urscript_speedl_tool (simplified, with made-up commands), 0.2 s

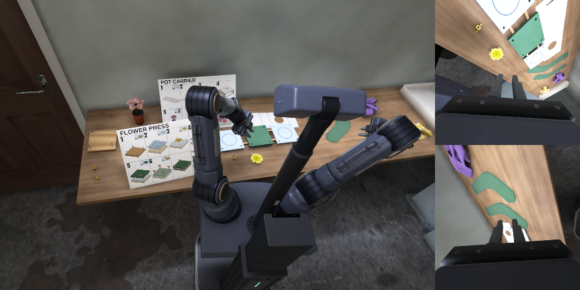R 801 930 841, -9 80 59, -19 57 -80, 20. L 243 959 815, 53 84 11, 44 -39 81, 20. Base. Camera 1172, 7 79 60, 100 -9 0

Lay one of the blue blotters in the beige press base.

right: speedl(in_tool([0.000, 0.000, 0.000, 0.00, 0.00, 0.00]), a=5)
right: rq_move(209)
left: speedl(in_tool([0.000, 0.000, 0.000, 0.00, 0.00, 0.00]), a=5)
left: rq_move(209)
set_base([0.055, -0.157, 0.08])
